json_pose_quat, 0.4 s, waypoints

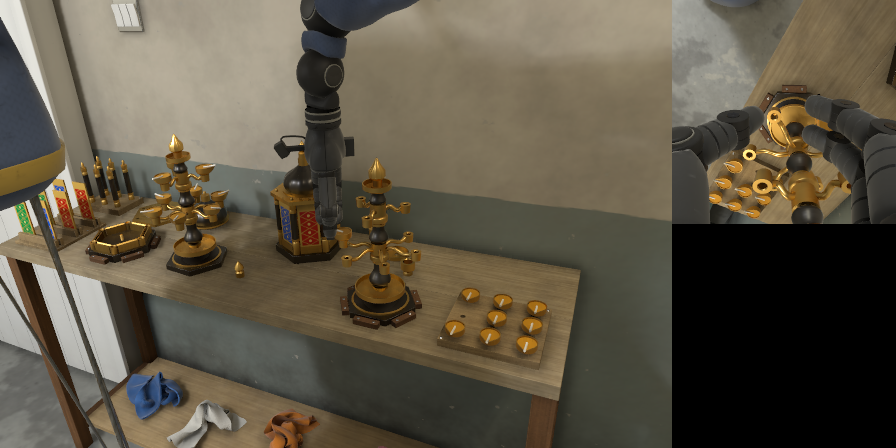R 579 -169 212, 1 2 -100, 72 70 1, 36, tips 0 -30 177, 15 28 178, -15 29 178. Camera -68 -799 643, 65 62 -44, 67 -74 -6
{"arm": {"position": [0.579, -0.169, 0.212], "rotation": [0.001, -0.389, -0.921, -0.008], "gripper": 0.036, "thumb": [0.000, -0.030, 0.177], "index": [0.015, 0.028, 0.178], "middle": [-0.015, 0.029, 0.178]}}

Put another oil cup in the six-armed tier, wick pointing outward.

{"arm": {"position": [0.541, -0.263, 0.207], "rotation": [0.001, -0.250, -0.968, -0.001], "index": [0.015, 0.029, 0.178]}}
